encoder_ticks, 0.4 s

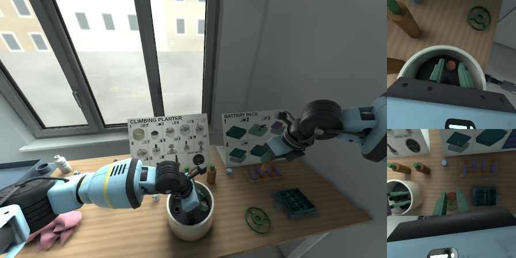R joints 145 55 -118 113 -88 64 37, 529 -262 239, 36 12 -92, 33 -95 0, 22. L joints 95 26 -87 106 -110 57 5, 466 -34 81, 13 -52 -84, -97 -26 0, 34. Torso joints 433. Base. Camera 190 0 566, 86 0 -52, 0 -100 0
3695,2678,711,3331,1044,2778,2471,22,3130,2342,1059,3249,797,2700,2105,34,433,0,0,2048

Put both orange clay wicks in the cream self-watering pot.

3687,2664,717,3342,1042,2772,2477,0,3197,2425,1127,3346,828,2782,2230,34,433,0,0,2048
